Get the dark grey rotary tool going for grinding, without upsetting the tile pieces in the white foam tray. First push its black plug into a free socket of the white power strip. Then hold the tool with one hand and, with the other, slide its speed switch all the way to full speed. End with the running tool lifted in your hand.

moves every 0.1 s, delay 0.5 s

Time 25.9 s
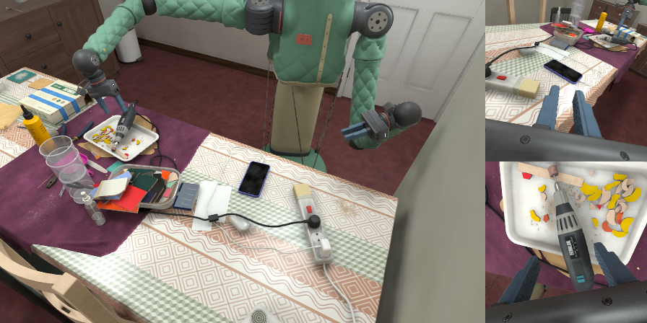C546 R368686504525597494405526516075e389618629 L588669448406531485484500599020e650749536

hold
R502498500
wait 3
R504507500500500500497
R507518498499500499492
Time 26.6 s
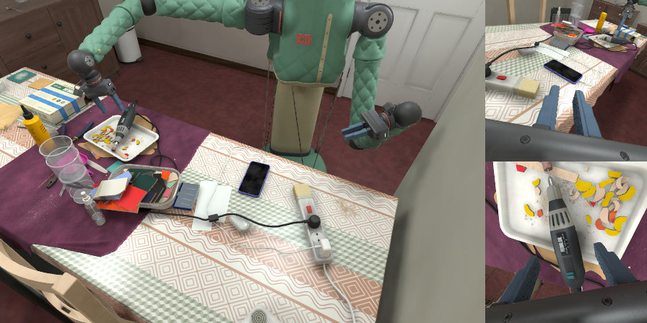C546 R367686505527596495405527515075e389618628 L588669448406531485484500599020e650749536

R509527497499500498500
R509531497500501497490e497506488
R509527498
R508522498
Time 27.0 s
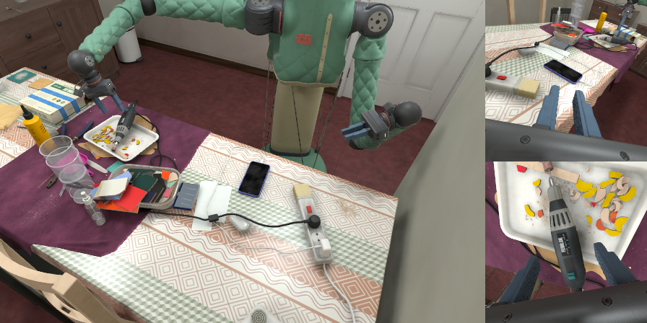C546 R367686505526596495405527515075e389618628 L588669448406531485484500599020e650749536

R507517500
R506513500
R504506500
hold
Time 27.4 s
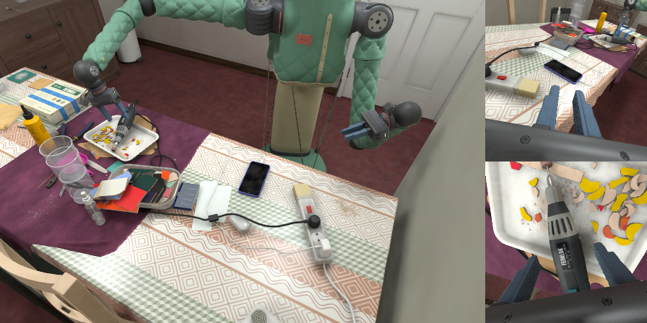C546 R370697503529596495406530515075e388618626 L588669448406531485484500599020e650749536

hold
R501498501500500500460
R501498501500500500460
R501498501499500500460
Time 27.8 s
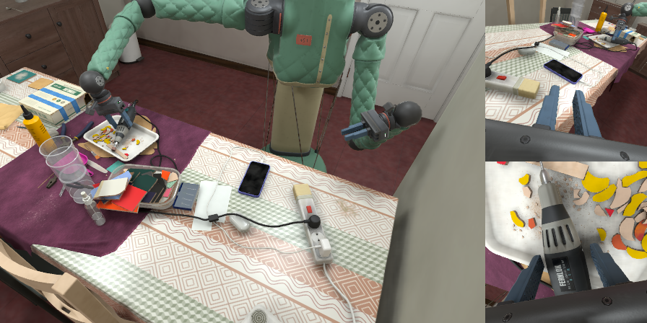C546 R373706503530595495406530515065e388619624 L588669448406531485484500599020e650749535

R501498501499500500460
R501498501500500500490
R501498501500500500490
R501498501500500500490
hold
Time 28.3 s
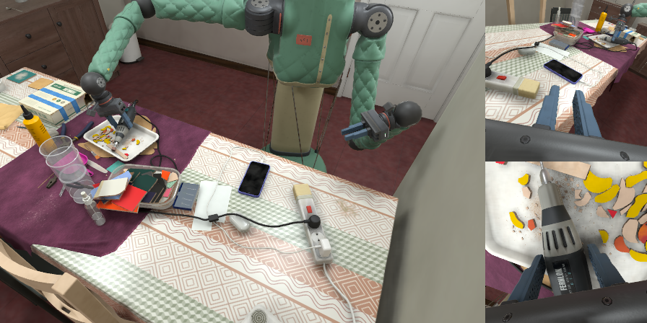C546 R373707502530595495406530515050e388619623 L588669448406531485484500599020e650749535

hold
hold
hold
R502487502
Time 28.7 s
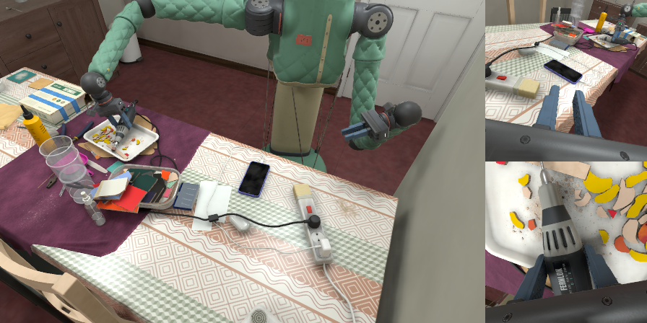C546 R373707502530595494406530515050e388619624 L588669448406531485484500599020e650749535

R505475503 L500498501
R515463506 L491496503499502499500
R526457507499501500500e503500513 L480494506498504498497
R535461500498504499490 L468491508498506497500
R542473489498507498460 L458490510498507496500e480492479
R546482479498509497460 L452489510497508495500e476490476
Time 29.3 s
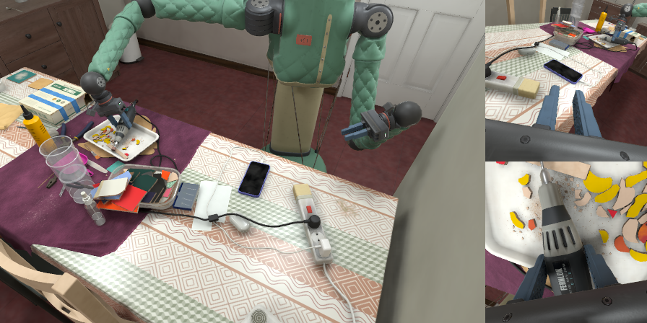C546 R373704503530595494406530515050e388619626 L588669448406531485484500599020e649749535

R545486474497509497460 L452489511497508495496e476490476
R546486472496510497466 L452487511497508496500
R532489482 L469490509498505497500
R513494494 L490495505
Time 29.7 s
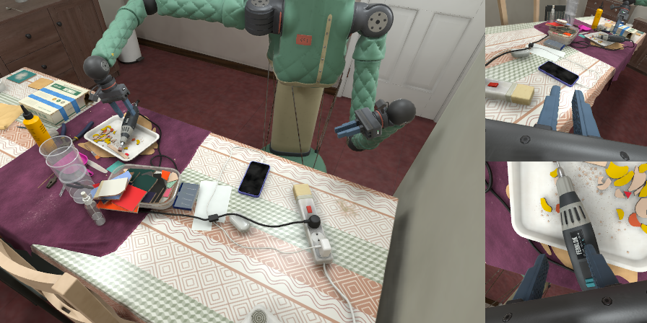C546 R385689503530595491407531518051e390618631 L577667450406534491491503600017e645747529

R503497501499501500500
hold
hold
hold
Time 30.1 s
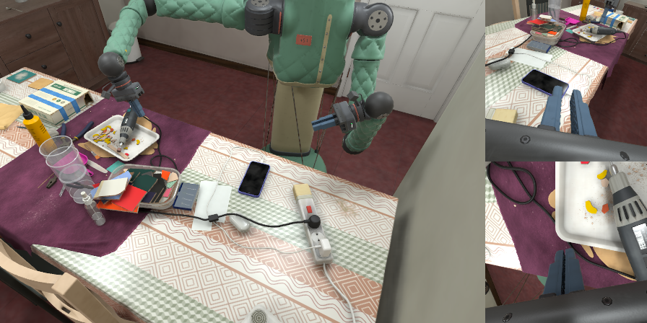C546 R403684492532593483411535529000e389619627 L556663454408540500503507600013e636743520

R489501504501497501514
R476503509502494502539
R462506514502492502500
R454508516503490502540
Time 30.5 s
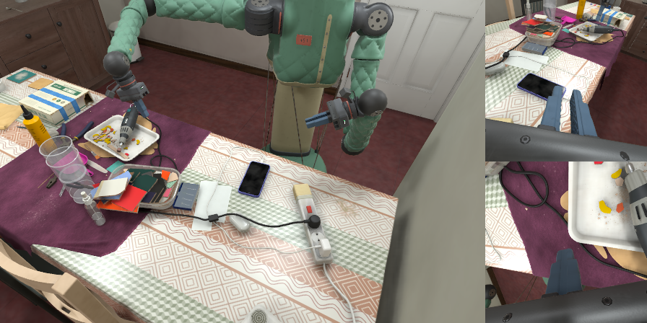C546 R404683492531593482412536530000e389618628 L556662455409541500503507600013e636743520

R450509517503488503524
R453508516503489503515
R463505513503492503500e497505489
R475503509502494502500
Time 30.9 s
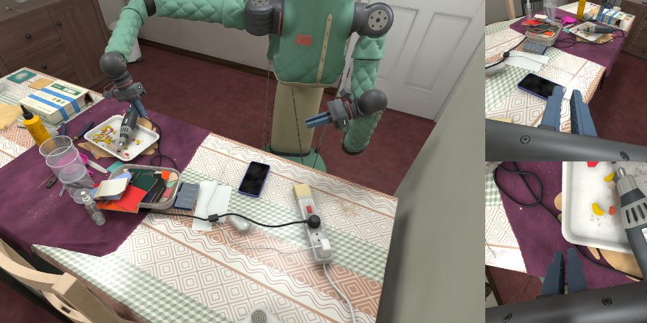C546 R398684494531594486409534526028e389618628 L556662455409541500503507600013e636743520

R488500505
R497499502500499501500
hold
hold
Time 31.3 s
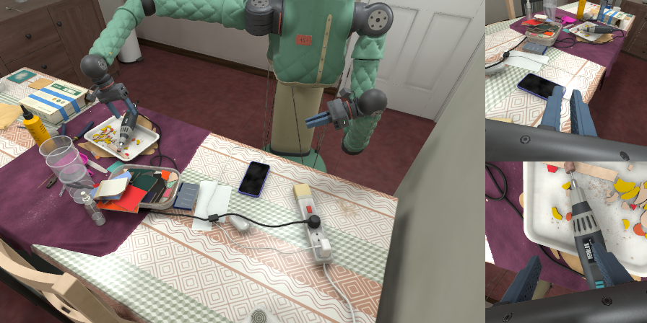C546 R379688500530595493406531514072e389618627 L556662455409541500503507600013e636743520

R504507501500500500497
R507517500500499500494
R509524500
R510528500
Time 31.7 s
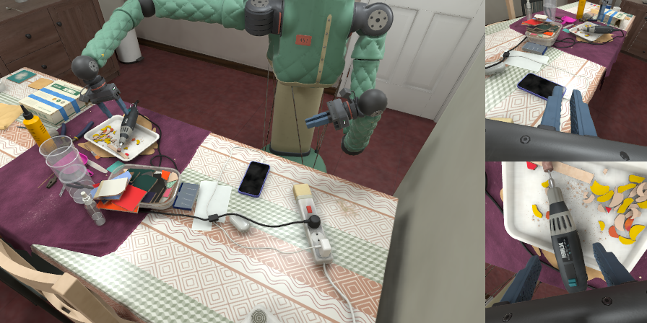C546 R372690502529596497405529509072e389619626 L556662455409541500503507600013e636743520

R509525500
R508520500
R506515501
R505511501
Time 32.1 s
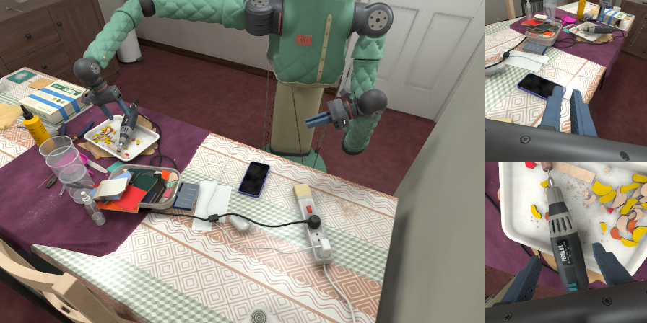C546 R374695502529596497405529508066e388619625 L556662455409541500503507600013e636743520

R503506501
hold
hold
R501498501500500500460
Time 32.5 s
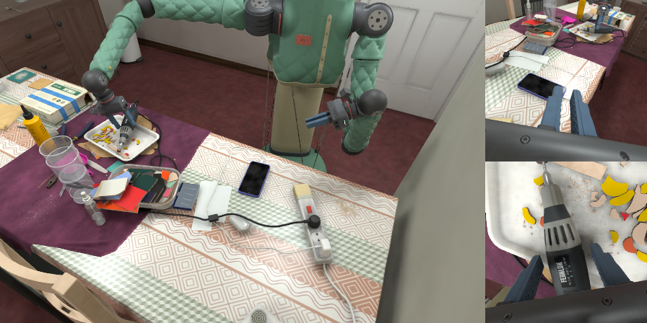C546 R377704501529596497405529508066e388619623 L556662455409541500503507600013e636743520

R501498501500500500460
R501498501500500500460
R501498501500500500460
R501498501500500500490
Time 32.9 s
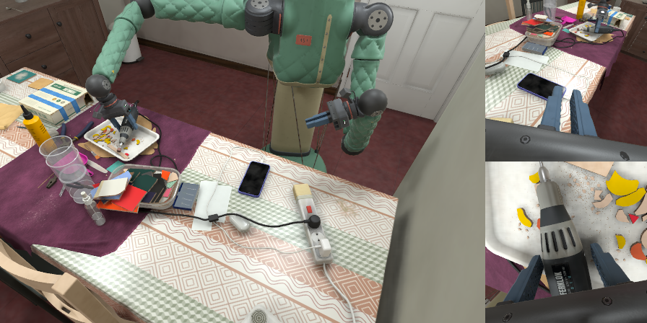C546 R378708501529596497405529508066e388619622 L556662455409541500503507600013e636743520

R501498501500500500490
R501498501500500500490
hold
hold
hold
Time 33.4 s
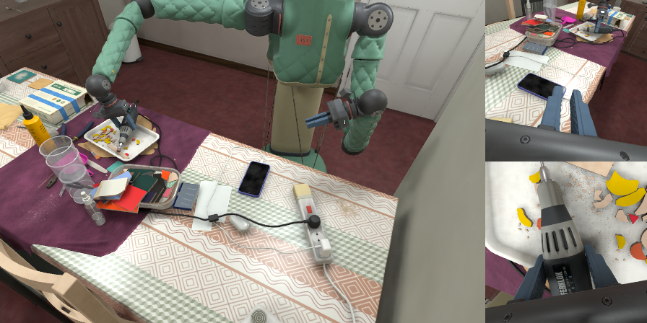C546 R378708501529596497405529508050e388619622 L556662455409541500503507600013e636743520

hold
R501488501 L501498501500500500487
R503477502
R508468505e501501507
R514462508500501500500
R524462505499502500500
R534465499499504499500
R542472488498507498500
R545478479497510497500 L499499501
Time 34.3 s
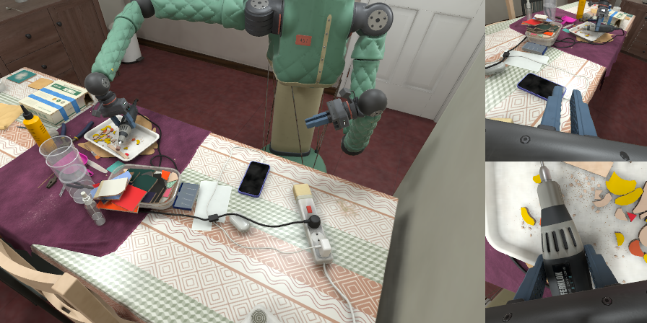C546 R378703502529596497405529508050e388618625 L555662455409541500503507600000e636743520

R547483472496511496500e496505486 L490497503499502499500
R547485470496512496500e495508481 L479494505499504498500
R547485469496512497500 L467491507498505497500
R547485470496512497500 L459489510497506496500
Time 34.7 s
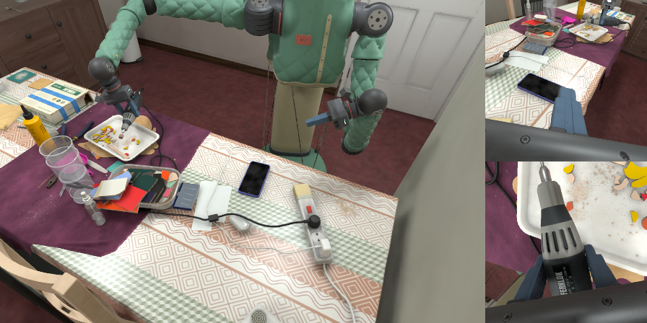C546 R387691503529596494405529511050e390617630 L556662455409541500503507600000e636743520

R547485470495511497500 L455488511497508496500
R547485470495512497500 L454488511497508496500
R547484469495512497500 L453488511498508496500e467481479
R547484470496511496500 L453488511498508496500e466480480
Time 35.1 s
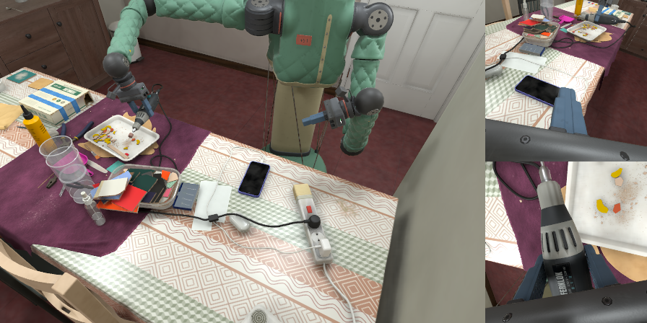C546 R406684492531594485409534524050e389619627 L551661456409542502506508600000e634742518

R548484469496511496500 L452487511497508495500e479475471
R547485469495512497500 L453487511497507495500e490471465
R547485470495512497500 L455487510497507496500e482471471
R547484471496511497500 L454487511497508496500e474472477
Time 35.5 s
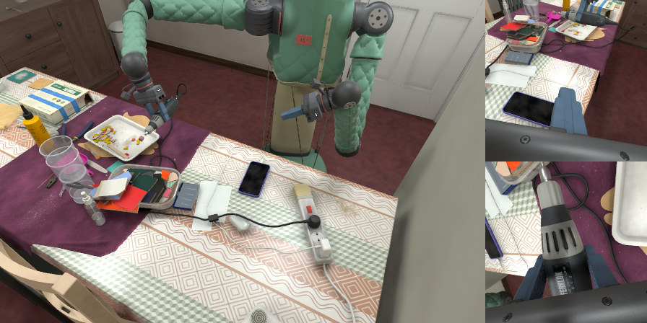C546 R425679479531591474416539538050e387620618 L532657459413548510517511598000e624735509

R542485473496510497500 L455488511497508496500e483467471
R537487476496509497500 L459489509498507497500e486468472
R528490483497507498500 L470491507498505498500
R520492489498505499500 L480492506499503499500
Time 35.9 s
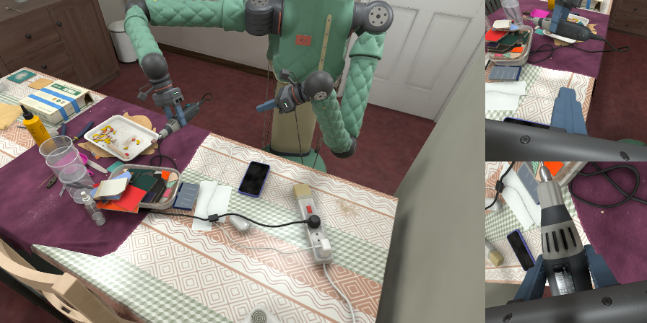C546 R445674466529588463426545549050e385622605 L511653464418555518529513595000e615725497

R510493496 L492495504499501499500
L498497502
hold
hold
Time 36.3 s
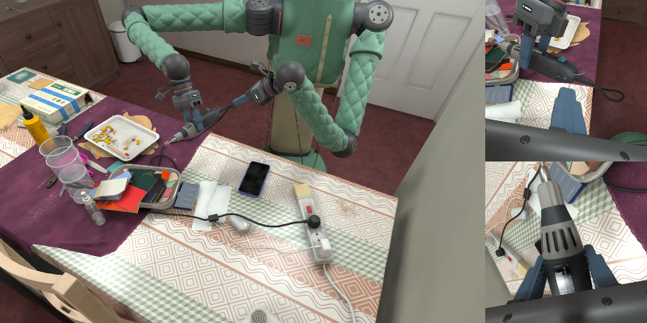C546 R464669452526584453437552558050e385624586 L490648468424561525541514590000e605710485

R501498501
hold
hold
hold
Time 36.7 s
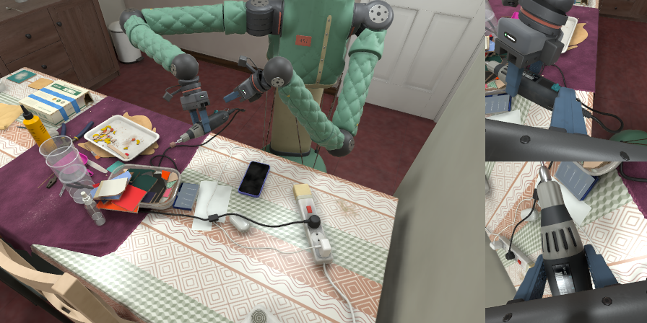C546 R467668450525584451439553559050e385625584 L486647469426562525543515589000e603708484

hold
R501498501 L496505505
L489512509
L484518511500500501500
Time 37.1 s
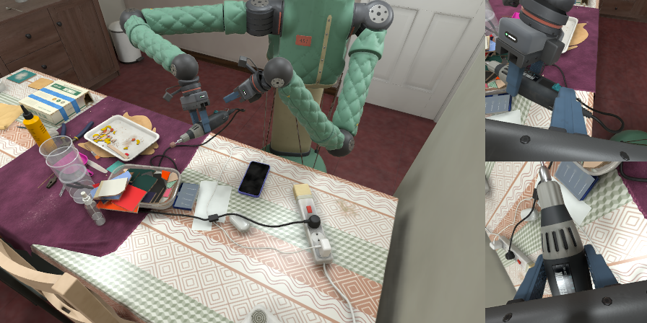C546 R467668450525584451439553559050e385625583 L486647468426562525543515589000e603709484

L484520511
L488517506
L492512502
R502496501 L494505497
L494501494
R502497502500500499500 L493498492
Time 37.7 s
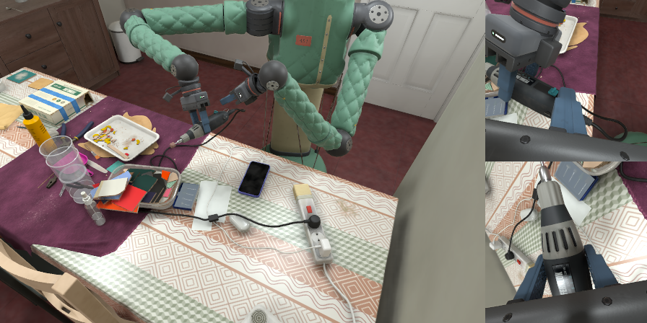C546 R467668450525584451439553559050e385625583 L482652471425562526543515589000e602711487

L492498492
L493498492
R501496501 L494498493
L497498496
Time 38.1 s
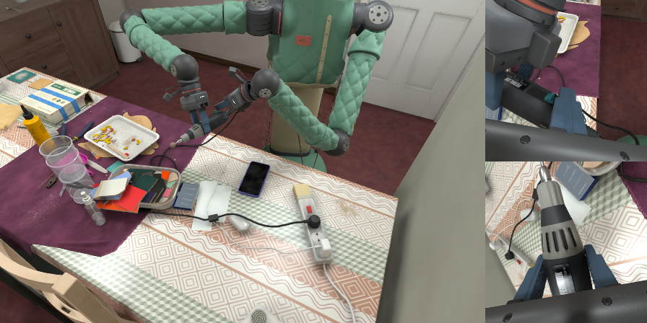C546 R467668450525584451439553559050e386625583 L477658472425561526543515589000e601713490

L499498498
hold
R503496504
hold
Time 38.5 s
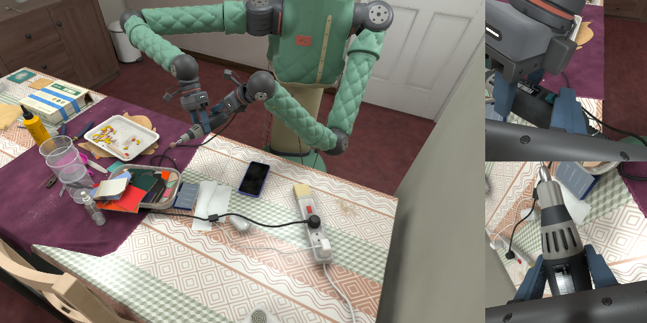C546 R467668450526583451439553559050e385625584 L474658468425561526543515589000e599711489

L503497499
L509491500
L517482500
L525472496
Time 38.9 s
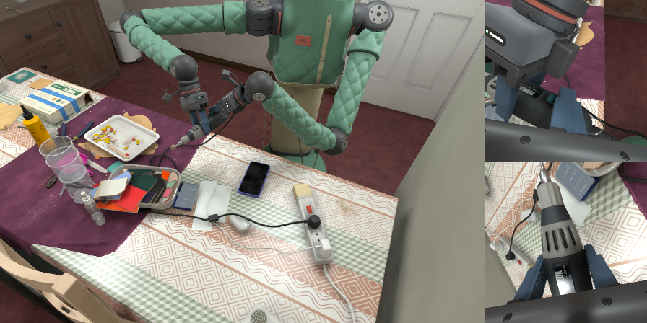C546 R467668450525583451439553559050e386625583 L473658468426561526543514589000e598711488

L528467495
L529466493e509483483
L526470494e519479476
L519479495e521480477
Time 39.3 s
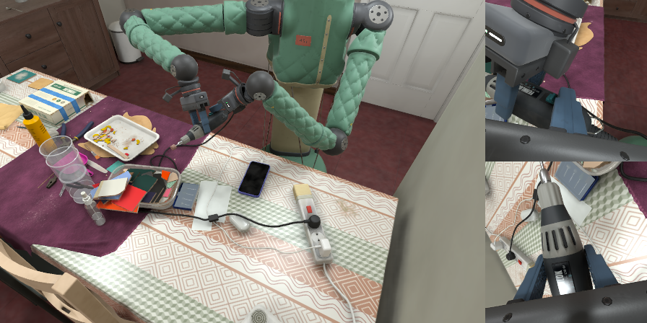C546 R467668450525584451440553560050e386625583 L474657468426561526543514589000e599711488

L512486497e512487486
hold
L502497502
hold
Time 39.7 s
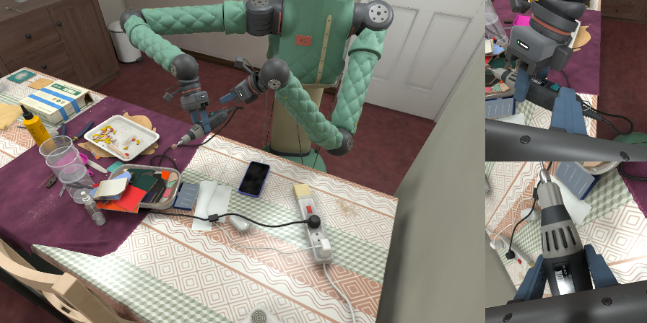C546 R467668450526583451439553559050e385625584 L484645465425561525543515589000e602706483

hold
hold
hold
L502499501
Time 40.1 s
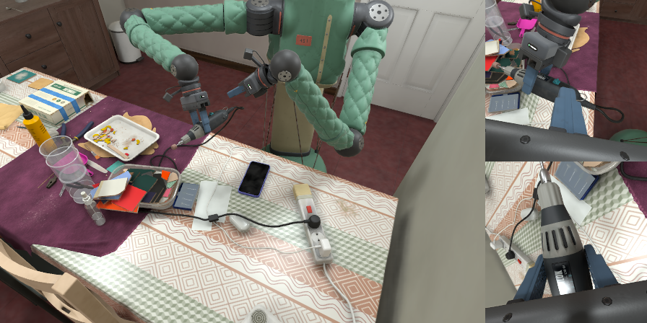C546 R467668450526583451439553559050e385624584 L490639463425561525543515589000e608700476

hold
hold
hold
hold
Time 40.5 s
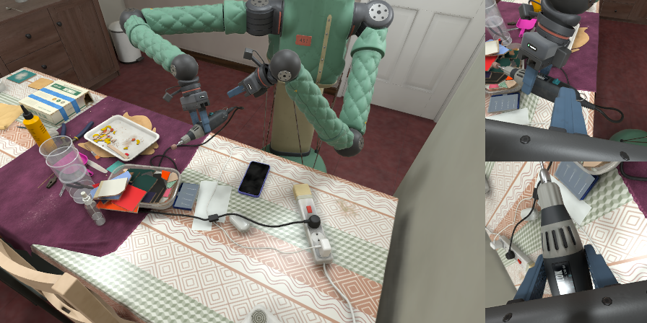C546 R467668450526583451439553559050e385624584 L490639464425561525543515589000e608700476

hold
hold
hold
hold
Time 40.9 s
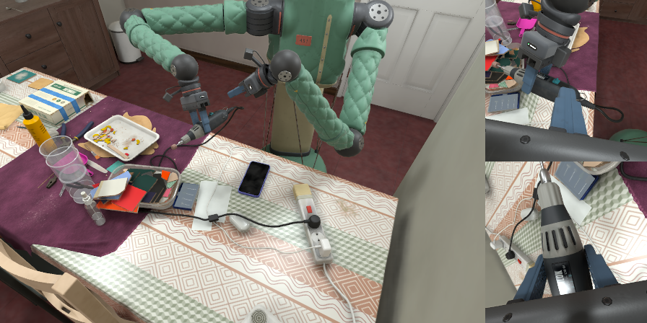C546 R467668450526583451439553559050e385624584 L490639464425561525543515589000e609701476

hold
hold
hold
hold
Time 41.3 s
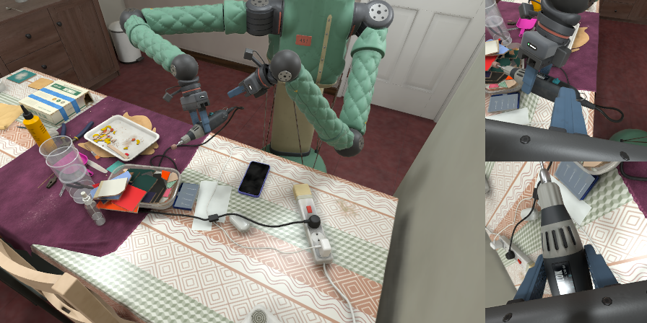C546 R467668450526583451439553559050e385624584 L490639464425561526543515589000e609701476

hold
hold
hold
hold
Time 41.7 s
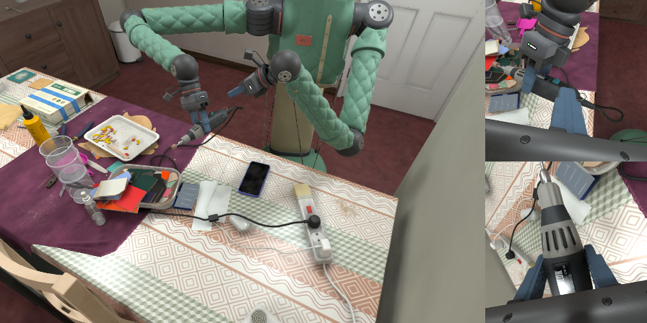C546 R467668450526583451439553559050e385624584 L490639464425561526543515589000e609701476

hold
hold
hold
hold
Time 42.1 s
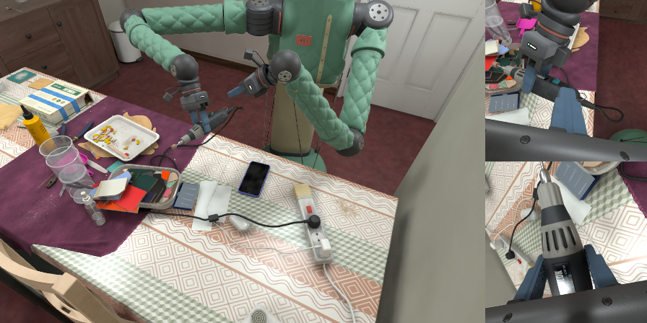C546 R467668450526583451439553559050e385624584 L490639464425561526543515589000e609701476

hold
hold
hold
hold
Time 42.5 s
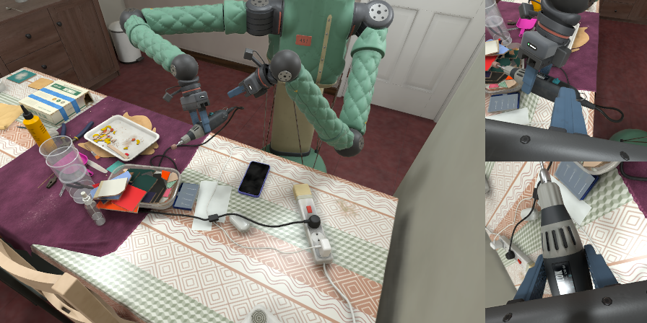C546 R467668450526583451439553559050e385624584 L490639464425561526543515589000e609701476

hold
hold
hold
hold
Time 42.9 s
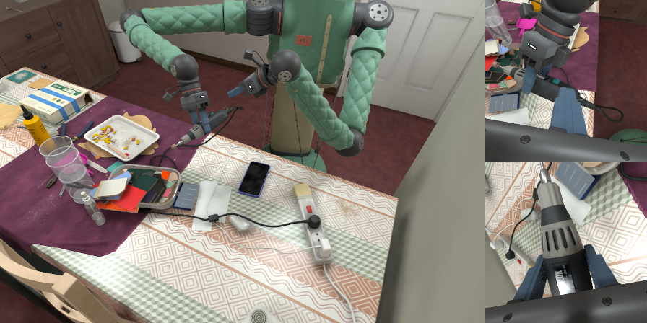C546 R467668450526583451439553559050e385624584 L490639464425561526543515589000e609701476

done
